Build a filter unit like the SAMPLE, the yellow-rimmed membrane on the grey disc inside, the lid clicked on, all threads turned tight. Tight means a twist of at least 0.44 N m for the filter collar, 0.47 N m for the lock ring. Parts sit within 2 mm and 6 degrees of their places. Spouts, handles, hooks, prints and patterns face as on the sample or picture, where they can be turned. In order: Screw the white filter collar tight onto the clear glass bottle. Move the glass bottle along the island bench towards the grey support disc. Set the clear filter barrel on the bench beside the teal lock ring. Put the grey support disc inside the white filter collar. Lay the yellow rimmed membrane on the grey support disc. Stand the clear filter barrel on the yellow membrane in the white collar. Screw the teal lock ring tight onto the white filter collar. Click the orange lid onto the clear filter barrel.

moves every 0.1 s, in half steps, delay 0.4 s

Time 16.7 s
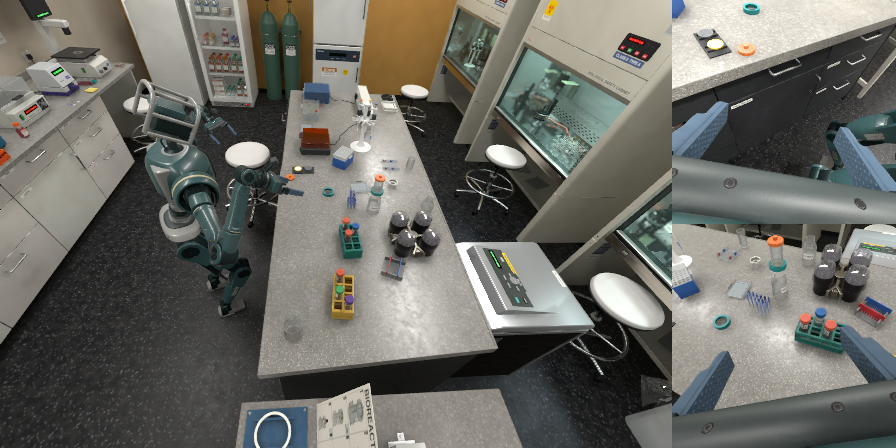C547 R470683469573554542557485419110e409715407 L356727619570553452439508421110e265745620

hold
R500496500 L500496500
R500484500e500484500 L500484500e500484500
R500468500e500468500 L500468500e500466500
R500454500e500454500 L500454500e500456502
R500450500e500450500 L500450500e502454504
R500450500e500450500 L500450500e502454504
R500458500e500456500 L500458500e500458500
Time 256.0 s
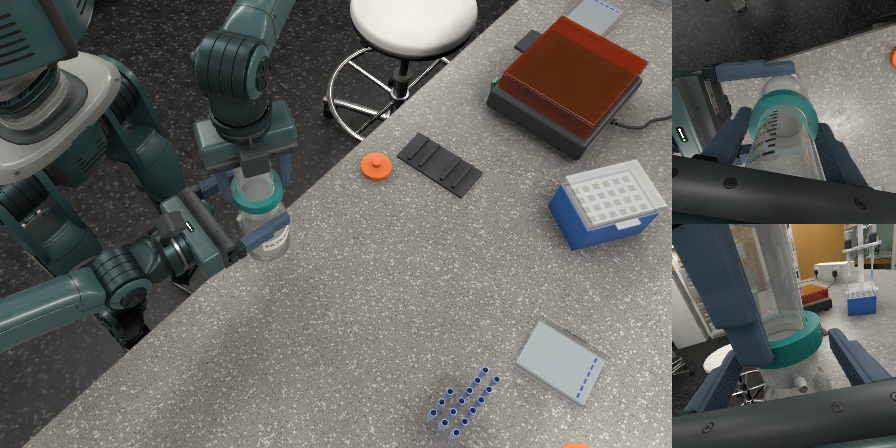C560 R478671353580503560560501420088e376640282 L473665353500600500595500532066e491610425

R501508496500500500460
R501506499500500500460
R500502500500500500460
R500500500500500500460
R500500500500500500490
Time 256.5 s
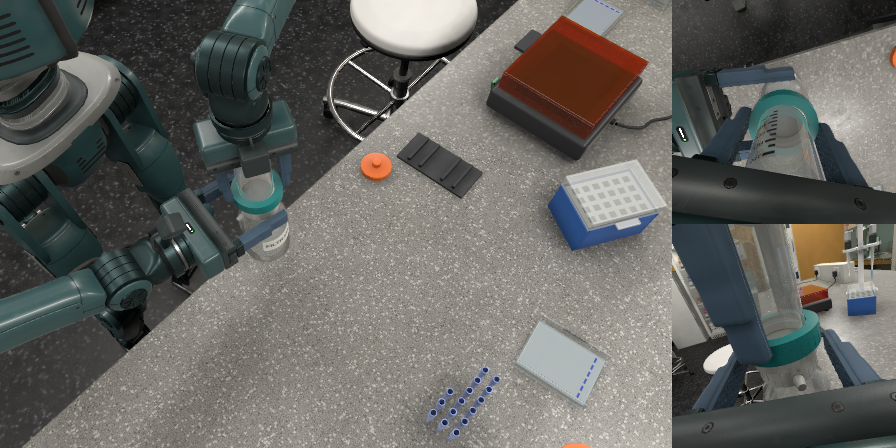C560 R478672353580503560560501420073e377640282 L473665353500600500595500532066e491610426

R500500500500500500490
R500500500500500500490
hold
hold
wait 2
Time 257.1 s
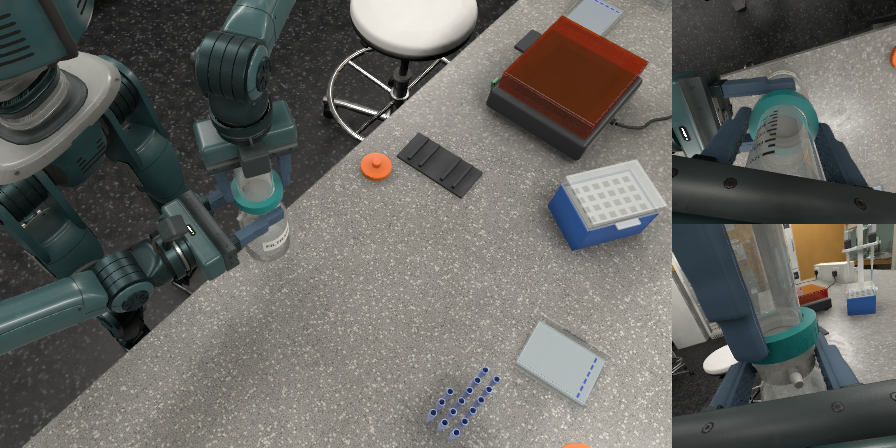C560 R478672353580503560560500420056e377640282 L473665353500600500595500533066e491610425

hold
L499498501500480500500
L499498501500460500500
L501496499500448500500e499490501
L503498497499440499500
L501498499499438499500
L500498500499442501500
L500498500499462501500
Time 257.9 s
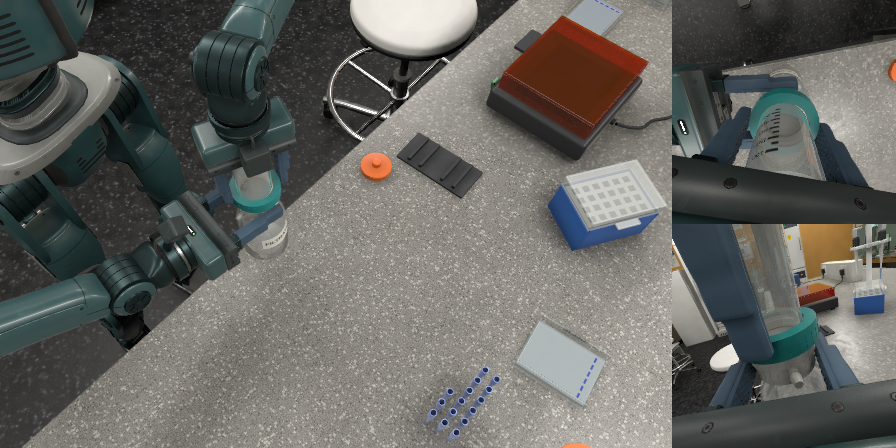C560 R477672354577503564564501423056e379638282 L473665353500600500589500545066e491610426

hold
hold
L497498500500468500500
L497498500500444500500
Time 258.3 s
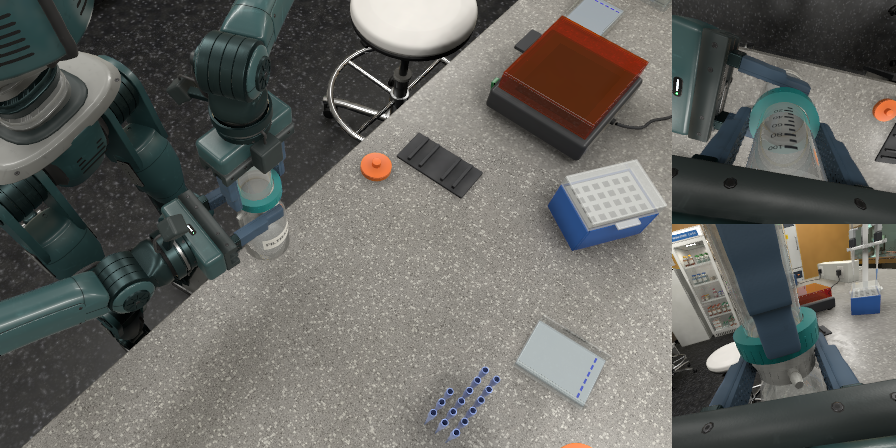C560 R478672353579503562562500421056e378639282 L473665353500600500566500576066e491608426

L499498501499460501500
L499498501499486501510
L499498501500496500508
hold
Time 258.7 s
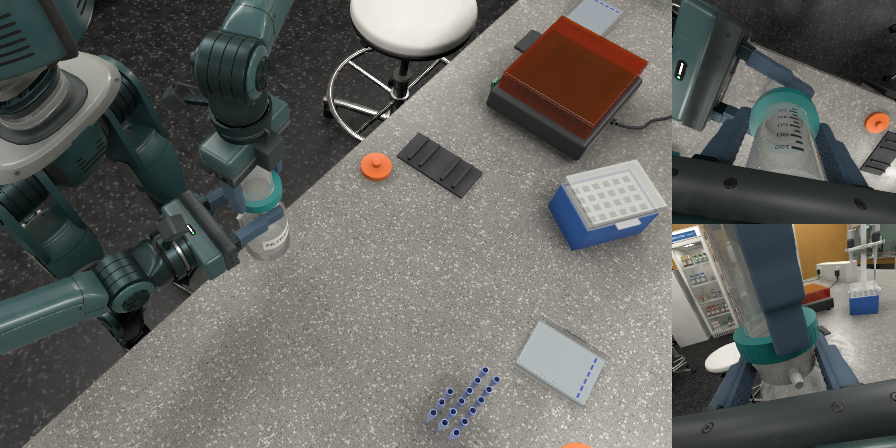C560 R478672353579503561561500421056e378639282 L473665352501600500551500586066e491608425

R499496501500500500500
hold
L500508500
L500516500
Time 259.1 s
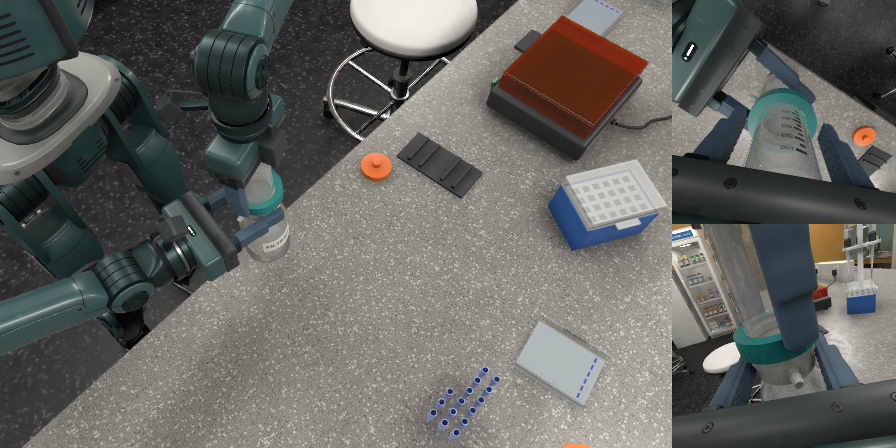C560 R478672353580503560560501420056e377640282 L473665353500600500540500591074e491608426

L500514500
hold
hold
L499510501500500500488
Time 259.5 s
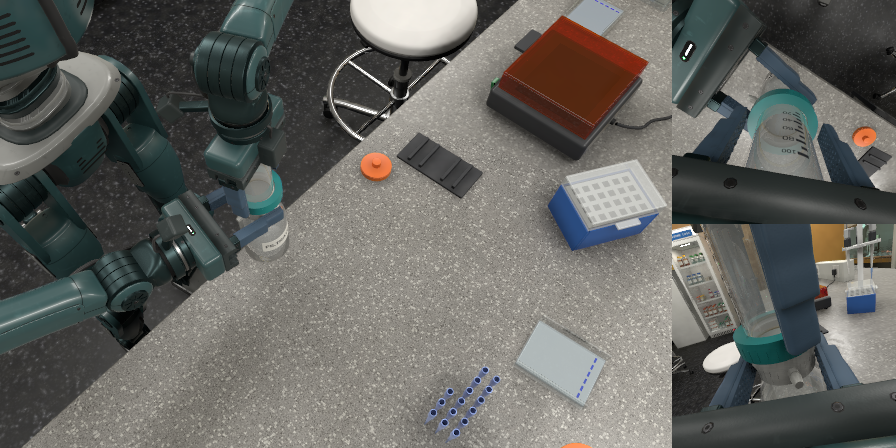C560 R478673353580504560560501420056e377640282 L473666352500600500540500591074e491608426

L499512501
hold
L501512501503502500500
L501512501503514500500
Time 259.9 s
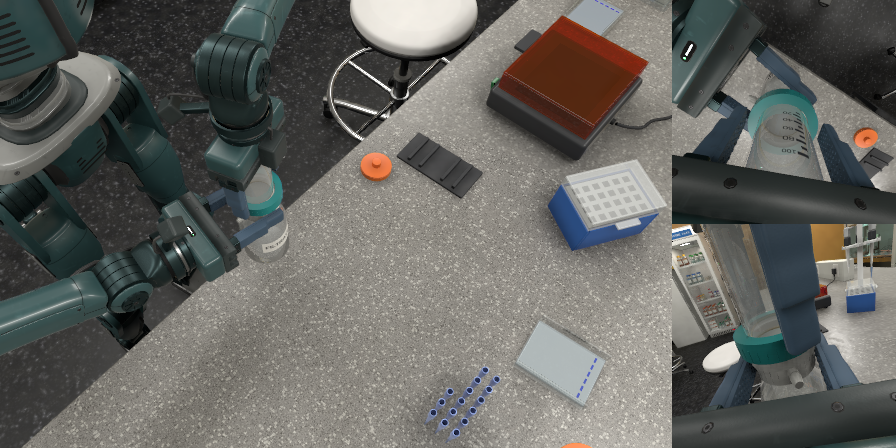C560 R478673353580504560560501420056e377640282 L473666352500600499540501591072e491608426

L500514503501526499494
L500514503501532499500e500500500
L500512503501530499500
L500512503501518499500
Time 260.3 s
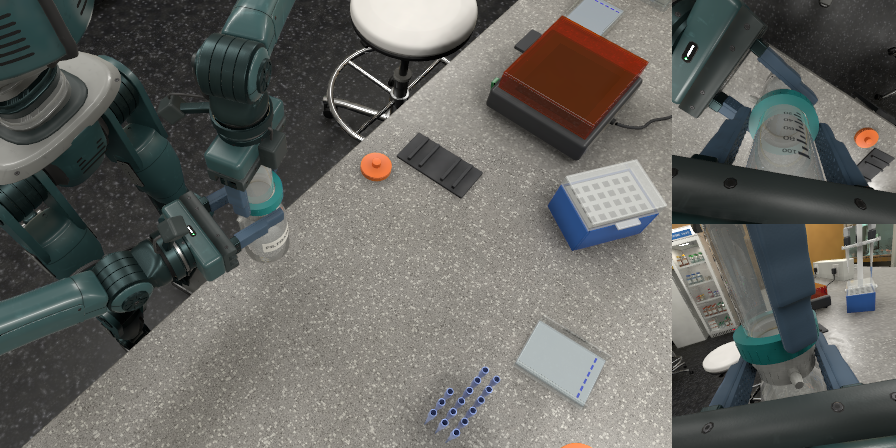C560 R478673353580504560560501420056e377640282 L473666352500600499542501591067e491608426

L500512503
hold
hold
L500504503501502499510
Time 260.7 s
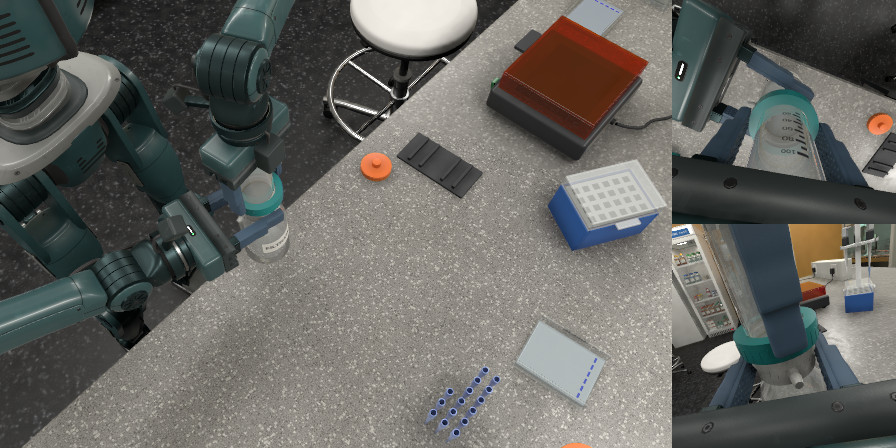C560 R478673353580505559559500420056e376641282 L473666352500600499558501581066e491608426

L500496503501502499507
L499498501500506500500
L500502500500510500500
L500504500500508500500
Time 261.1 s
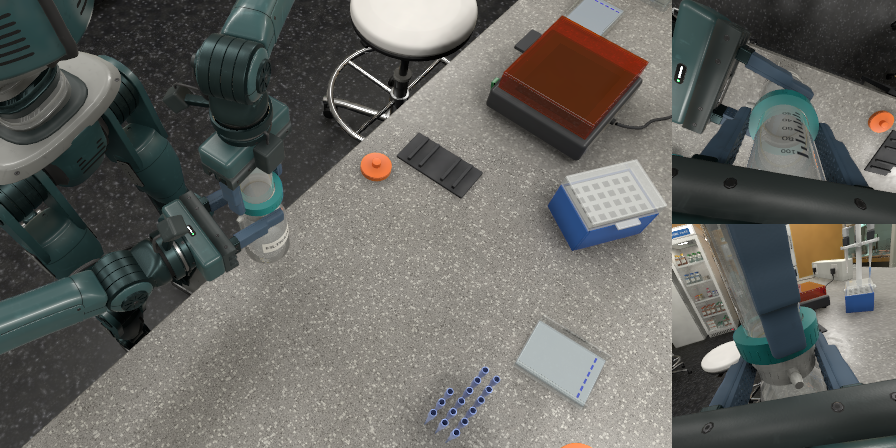C560 R478673353580504560560500420056e377641282 L473666352500600499559501581066e491608426

hold
hold
L501502501500502500485
hold
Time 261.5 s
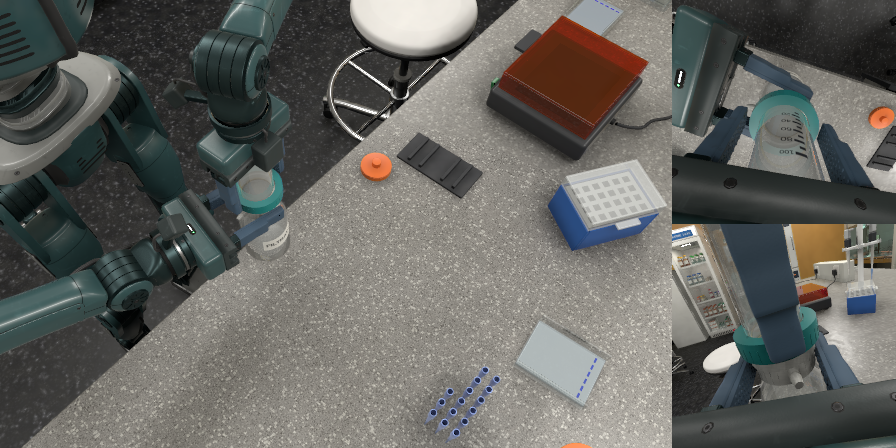C560 R478672353580504560560501420056e377640282 L473665352500600500562500578073e491607426

hold
hold
hold
hold
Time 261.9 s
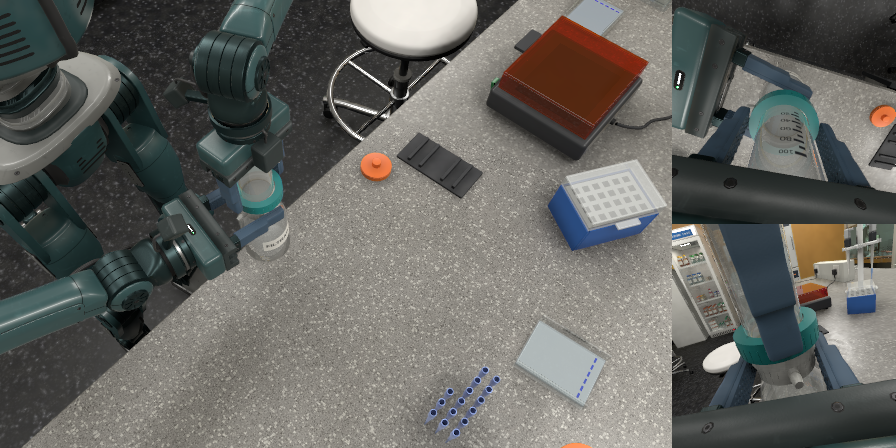C560 R478672353580504560560500420056e377640282 L473665353500600500563500578066e491607426

L500500500500504500490
L500500500500522500500
L499500501500544500500
L499500501500556500500
L499500501503558500500
L499500501503556500500
L499500501501550499500
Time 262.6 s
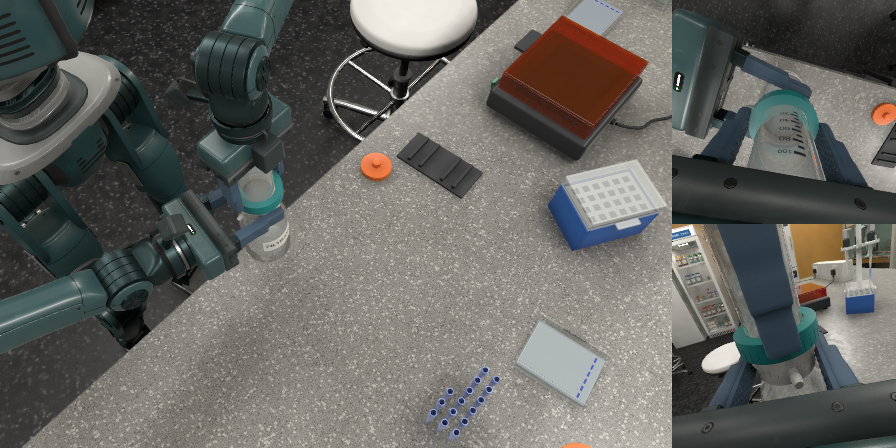C560 R478672353580504559559501420056e376641282 L473665352500600500567500574066e491608426

L497500503500544500500
L497500503501538501500
L497500503503528500500
hold
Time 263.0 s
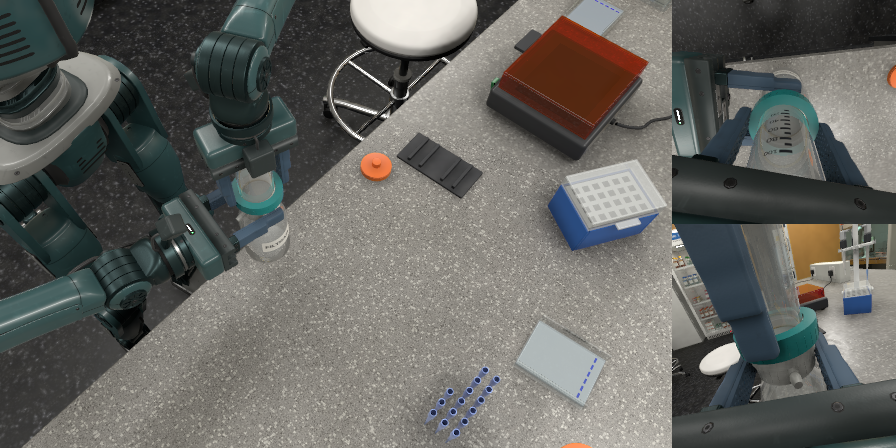C560 R478672352581504558558500419056e376642282 L473665352500600500590500544066e491609425

hold
hold
L496500504501522499500
L496500504503530500500
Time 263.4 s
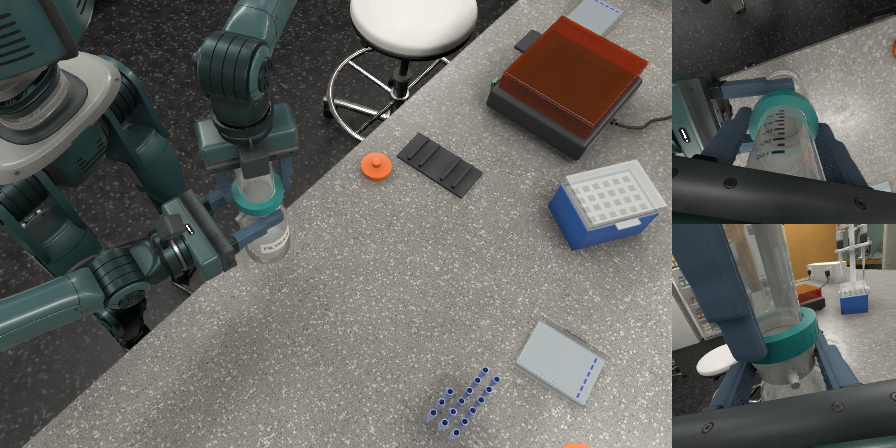C560 R478672352582504557557500418056e375643282 L473665352500600499596500527066e491610425

L497498503501528501500
L497498503
hold
hold
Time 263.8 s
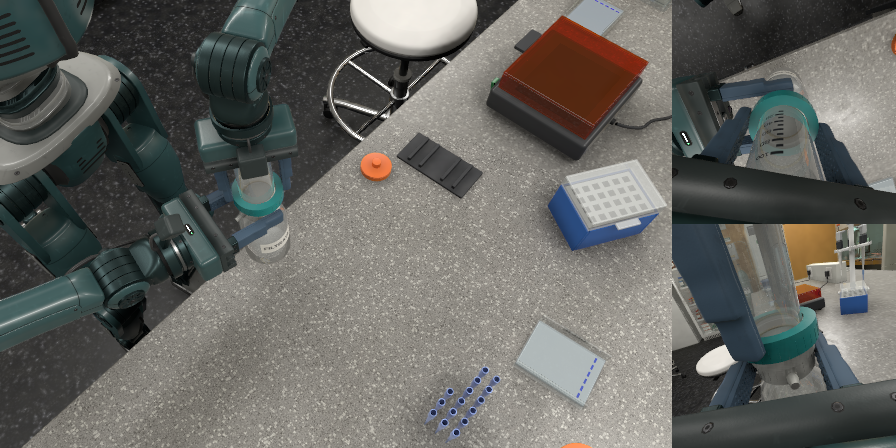C560 R478672352582504557557500418056e375643282 L473666352500600499598500522066e491610425

L497496503501504499522
L497494503501496499500
L499494501500496500500
L500494500
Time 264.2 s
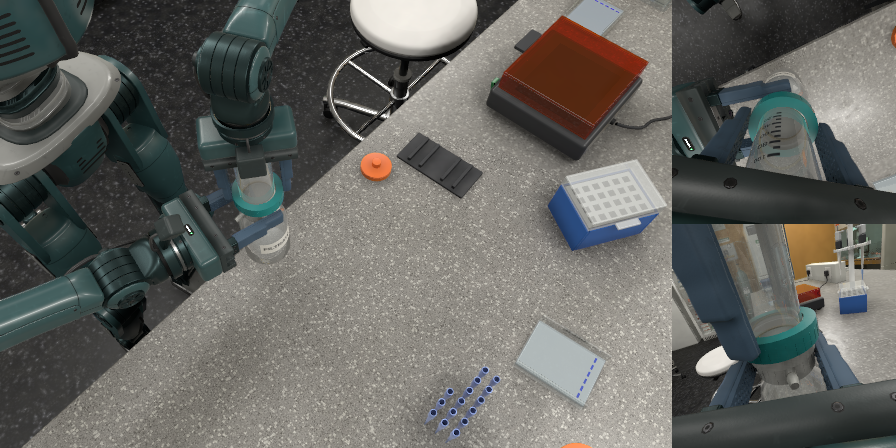C560 R478672352582504557557500418056e374643282 L473665352500600499598500518066e491610426

L499476499500494500500
L499454499500480500500
L500438500500454500500
L499434501499430501500
